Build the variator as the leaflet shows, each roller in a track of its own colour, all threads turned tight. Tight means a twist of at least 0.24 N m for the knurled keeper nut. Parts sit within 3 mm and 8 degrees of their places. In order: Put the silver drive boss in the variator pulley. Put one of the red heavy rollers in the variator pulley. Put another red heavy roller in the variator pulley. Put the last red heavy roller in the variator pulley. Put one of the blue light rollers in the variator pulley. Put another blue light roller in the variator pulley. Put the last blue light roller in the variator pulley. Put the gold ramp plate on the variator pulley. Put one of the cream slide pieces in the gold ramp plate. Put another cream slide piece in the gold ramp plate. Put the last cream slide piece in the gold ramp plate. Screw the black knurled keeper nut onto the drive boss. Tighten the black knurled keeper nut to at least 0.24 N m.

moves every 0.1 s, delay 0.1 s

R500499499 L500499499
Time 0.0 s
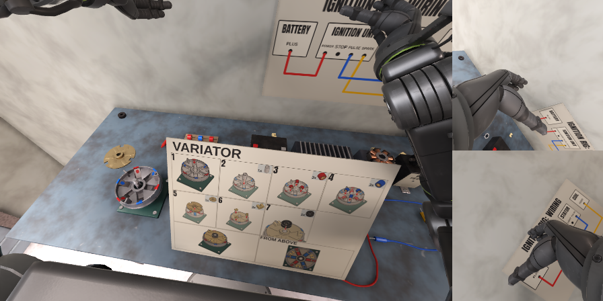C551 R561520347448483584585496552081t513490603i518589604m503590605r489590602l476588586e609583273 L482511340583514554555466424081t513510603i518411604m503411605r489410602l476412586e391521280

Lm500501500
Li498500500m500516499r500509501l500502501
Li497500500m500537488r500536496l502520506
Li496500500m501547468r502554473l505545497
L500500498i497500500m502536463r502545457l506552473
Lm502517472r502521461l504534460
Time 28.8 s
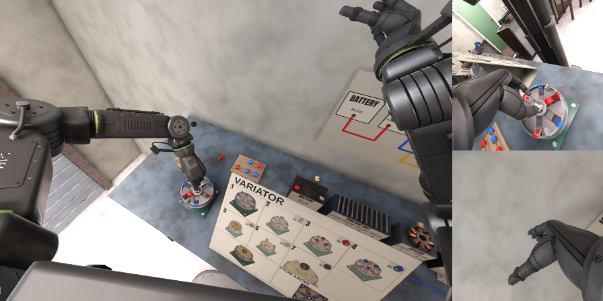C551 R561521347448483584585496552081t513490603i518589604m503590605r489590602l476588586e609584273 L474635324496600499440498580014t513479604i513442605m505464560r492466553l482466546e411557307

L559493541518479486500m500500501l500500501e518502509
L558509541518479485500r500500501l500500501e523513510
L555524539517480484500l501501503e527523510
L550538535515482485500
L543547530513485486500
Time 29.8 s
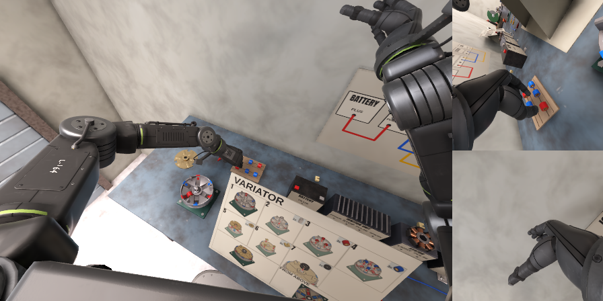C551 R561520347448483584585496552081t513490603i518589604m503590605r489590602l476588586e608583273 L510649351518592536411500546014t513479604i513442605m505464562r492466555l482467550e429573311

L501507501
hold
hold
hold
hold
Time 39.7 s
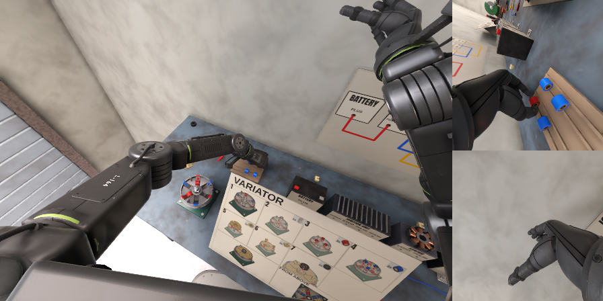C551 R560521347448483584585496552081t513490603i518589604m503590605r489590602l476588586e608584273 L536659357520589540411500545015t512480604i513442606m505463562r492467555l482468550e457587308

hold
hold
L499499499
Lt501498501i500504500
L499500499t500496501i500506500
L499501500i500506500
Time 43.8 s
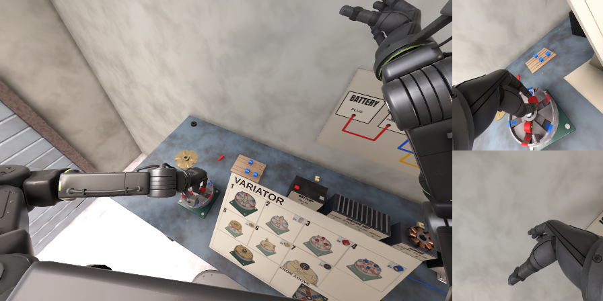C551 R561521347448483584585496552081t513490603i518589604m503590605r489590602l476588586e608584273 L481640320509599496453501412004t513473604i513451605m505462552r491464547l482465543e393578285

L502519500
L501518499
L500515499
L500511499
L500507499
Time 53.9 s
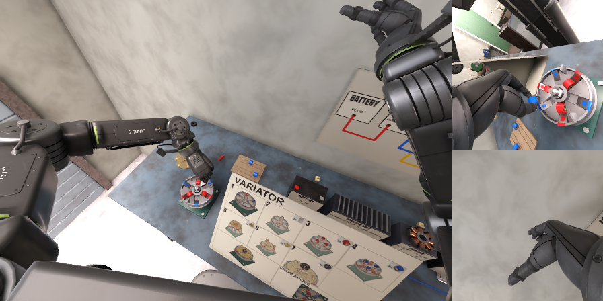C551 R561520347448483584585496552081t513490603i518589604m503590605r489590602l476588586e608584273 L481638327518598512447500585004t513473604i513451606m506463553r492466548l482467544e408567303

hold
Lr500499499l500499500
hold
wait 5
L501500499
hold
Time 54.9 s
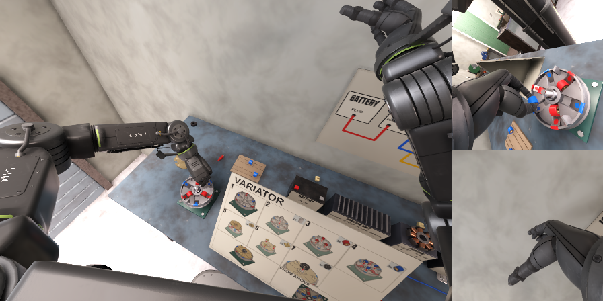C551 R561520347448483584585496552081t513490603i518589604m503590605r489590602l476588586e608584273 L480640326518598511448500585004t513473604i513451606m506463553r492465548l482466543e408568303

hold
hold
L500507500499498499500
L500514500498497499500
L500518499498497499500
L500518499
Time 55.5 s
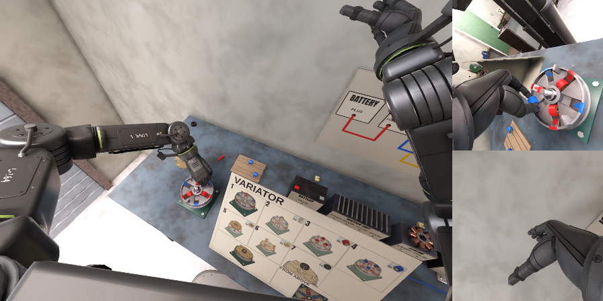C551 R561520347448483584585496552081t513490603i518589604m503590605r489590602l476588586e608584273 L481642327518598510446502584004t513473604i513451606m506463553r492465548l482466543e409570303

L500515499
L500511499
L500507499
hold
hold
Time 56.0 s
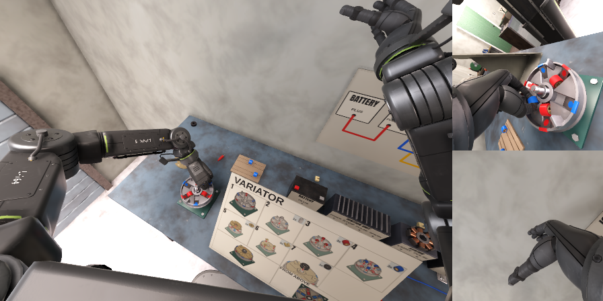C551 R561520347448483584585496552081t513490603i518589604m503590605r489590602l476588586e608584273 L481648326519598509445503584004t513473604i513451606m506463553r492465548l482466543e410572303

hold
hold
L499499499t501494499i501506498
L499498499t500499500i500500501
Lt500501500i500499500
Lt500502500i500499500
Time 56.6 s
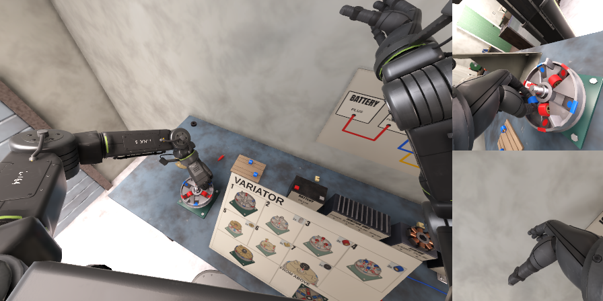C551 R561520347448483584585496552081t513490603i518589604m503590605r489590602l476588586e608584273 L481648326519598509445502584006t513474604i513449607m506463553r492465548l482466543e410572303

Lt500502500i500499499
L500497499t500503499i499497499
L500486499t500505500i499493499m500500502r500501502l500501502
L501473499t500504500m500501506r500501505l501502503
L501462499t500501500i500496500m500500505l500501504
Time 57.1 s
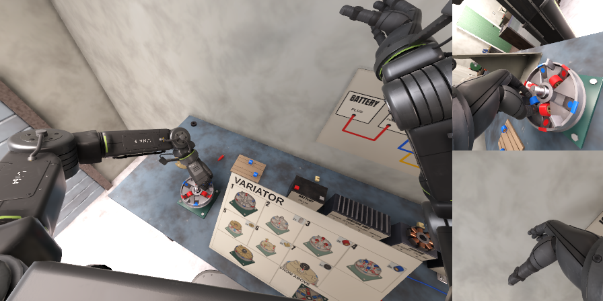C551 R561520347448483584585496552081t513490603i518589604m503590605r489590602l476588586e608584273 L481646326518598509445502584012t512479604i513445605m506463554r492465549l482466544e409571302

L501459499m500500502
L500468499t500499500m499500502r500500502l500500502
hold
Lr500500502l500500501
Lm500500502l500500501
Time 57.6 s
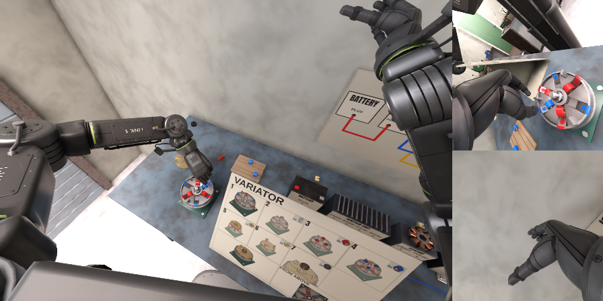C551 R561520347448483584585496552081t513490603i518589604m503590605r489590602l476588586e608584273 L481634327519598510445502584013t512479604i513442605m505463559r492466553l482467548e407566302

Lr500500502l500500501
Lm500500502l501500501
L502499499500500499500t500501500m500500502
L512496501502499492500l500500501
L525491505503498484500
L540484511506496475500
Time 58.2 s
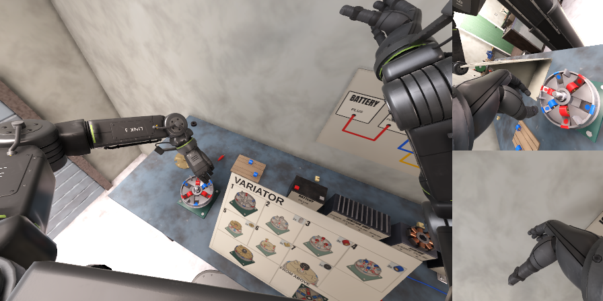C551 R561520347448483584585496552081t513490603i518589604m503590605r489590602l476588586e608584273 L484632327525596511445505583014t512480604i513442605m505464562r492466555l482467550e407567302

L551478517509494468500
L556471524513491463500
L556466530515488461500
L551462537517484462500
L546459543519481463500
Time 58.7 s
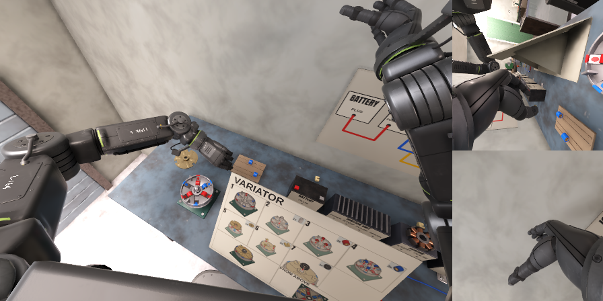C551 R561520347448483584585496552081t513490603i518589604m503590605r489590602l476588586e608584273 L506621338562573530441519579014t512480604i513442605m505464562r492466555l482467550e409576301

L537458549520476466500
L528459556520471470500
L517463562519466475500
L506469566518461480500
L493480569515456488500
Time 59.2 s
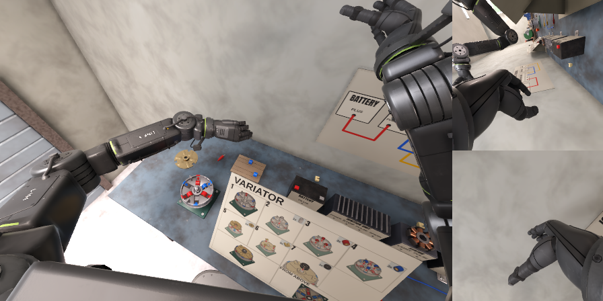C551 R561520347448483584585496552081t513490603i518589604m503590605r489590602l476588586e608584273 L517606358567538564426526562014t512480604i513442605m505464562r492466555l482467550e414585299

L483493568511454495500
L475511562504454505500
L470528552496456514500e511451531
L469546534487464523500e516434537
L469560516479473530500e525430536
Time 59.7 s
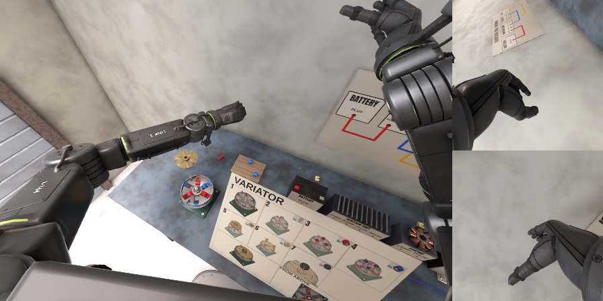C551 R561521347448483584585496552081t513490603i518589604m503590605r489590602l476588586e608584273 L509610385515534593402519509014t512480604i513442605m505464562r492466555l482467550e420579305

L476567495473485533500e535430533
L485566479468496532500
L498559464466508527500
L508549456466516521500
L513533458472517513500
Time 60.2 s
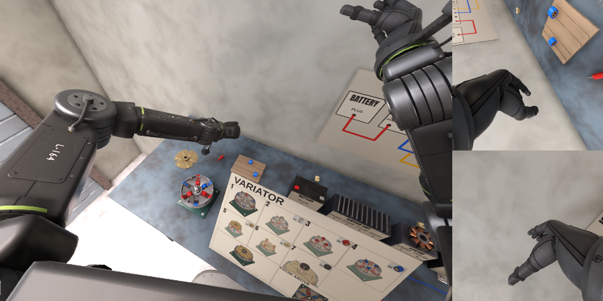C551 R561520347448483584585496552081t513490603i518589604m503590605r489590602l476588586e608583273 L505637376493568573402482507014t512480604i513442605m505464562r492466555l482467550e436555316

L515519465478516506500
L515511471483514502500e539480501
L516508472485514500500e527492500
L522507470484514497500e519504500
Re499501500 L535504466481514491500e511518500
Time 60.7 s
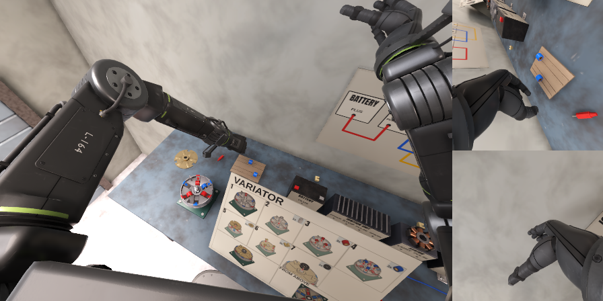C551 R560520347448483584585496552081t513490603i518589604m503590605r489590602l476588586e608584273 L513643363503584554407483532014t512480604i513442605m505464562r492466555l482467550e450547318

L541507470481513488500e507534499
L534517485e508545497
L520526499493504494500
L509526506
L504519505
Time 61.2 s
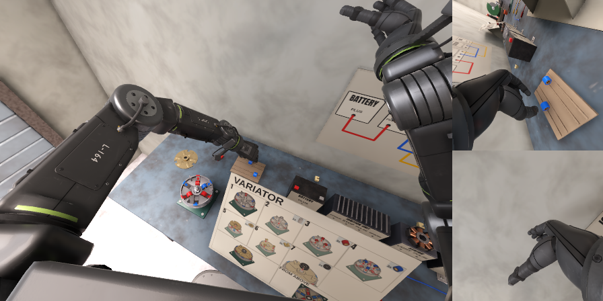C551 R561521347448483584585496552081t513490603i518589604m503590605r489590602l476588586e608584273 L525650358518591538410499544014t512480604i513442605m505464562r492466555l482467550e454561317

hold
hold
hold
hold
hold
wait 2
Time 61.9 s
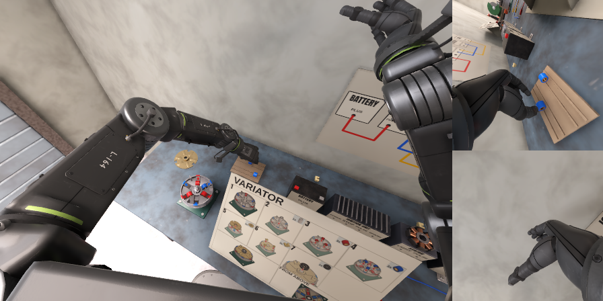C551 R561521347448483584585496552081t513490603i518589604m503590605r489590602l476588586e608584273 L526653358519591538410500544014t512480604i513442605m505464562r492466555l482467550e455565316

L498499500
hold
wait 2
L500509503501501499500e503518496
L502518507503501499500e507530492
L502521508e509534490
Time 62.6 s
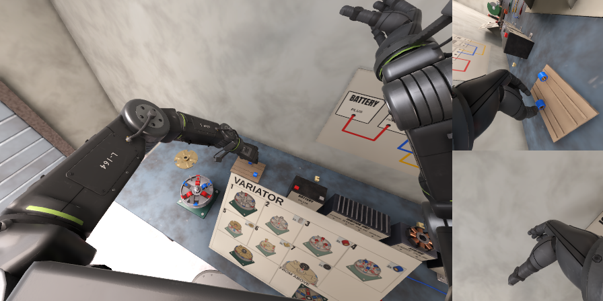C551 R561521347448483584585496552081t513490603i518589604m503590605r489590602l476588586e608584273 L526655360519590539410500544014t512480604i513442605m505464562r492466555l482467550e456568315

L501517506
L500510503
hold
hold
hold
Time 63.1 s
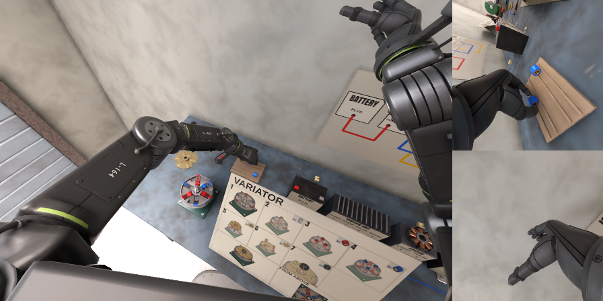C551 R561521347448483584585496552081t513490603i518589604m503590605r489590602l476588586e608584273 L527660362520589540410500544014t512480604i513442605m505464562r492466555l482467550e458575313

hold
L500500499500501500500t500498500i500503500
L501500499t500495500i500505500
Li500505500
Lt500496500i500505500
Lt500496500i500505500
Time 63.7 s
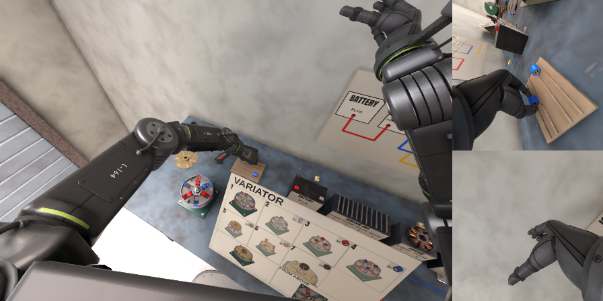C551 R561521347448483584585496552081t513490603i518589604m503590605r489590602l476588586e608584273 L527660362520589540411500545007t512475604i513447606m505464562r492466555l482467550e459575313

L498497498i500505500
L496485497499498499500t500498500i500503500e488491505
L492469495498495499500t501497499i501505498e476474510
L482451490495488498500t501492497i502509496m500500498r500500498l501500498e460452514
L472440483492480497500t501488496i502512495m500500497e452433512
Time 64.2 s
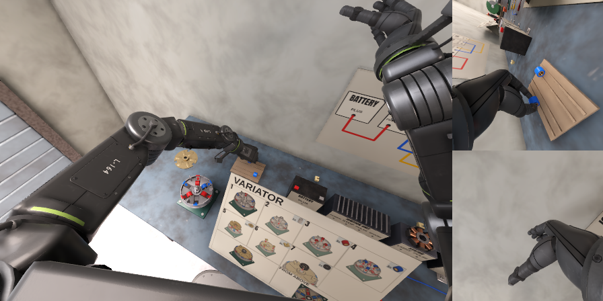C551 R560521347448483584585496552081t513490603i518589604m503590605r489590602l476588586e608584273 L525653361519590539409501541005t513474604i513451605m505464562r492466555l482467550e452568315

L460436475489472496500i502510496r500500497
L452439470487466496500m500500497l501500498
L446450466487462496500m500500497r500500498
L443462465487459497500i501510497r500500498l500500498
L441476465488457498500m500500497r499500498l500500498
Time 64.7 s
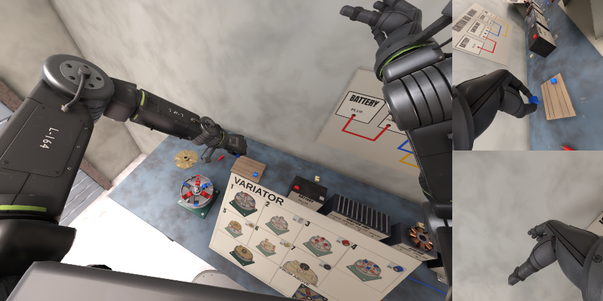C551 R561521347448483583585496552081t513490603i518589604m503590605r489590602l476588586e608584273 L508631350508594532400510497004t512473604i514451605m505463557r492466552l483467547e432540315

L441487465488456499500e457477482
L441497465490455500500t502489497m500500498r500500498l500500498e451498481
L441504464491455502500m500500498r500499498e444519478
L440510464493455504500e444534476
L441516464494457505500e446546473
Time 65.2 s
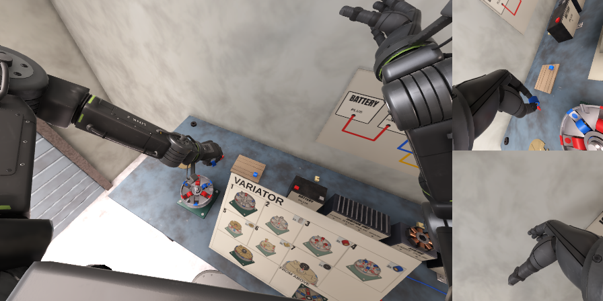C551 R561521347448483583585496552081t513490603i518589604m503590605r489590602l476588586e608584273 L485629336494598520420507440004t513473604i513450605m505463554r492465549l482467544e411540307

Re499500501 L447521468495461505500m500499499r500499498l500499499e458550474
L456525473497467505500e469549478
L470525481498478504500e482540484
L482521489499487503500e490529490
L492514495
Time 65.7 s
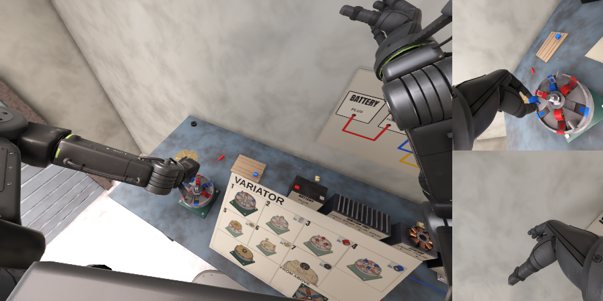C551 R561520347448483584585496552081t513490603i518589604m503590605r489590602l476588586e608584273 L469638327483598511450501413004t513473604i513450605m505462553r492464547l482466543e400557298

hold
hold
hold
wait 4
L501500499
hold
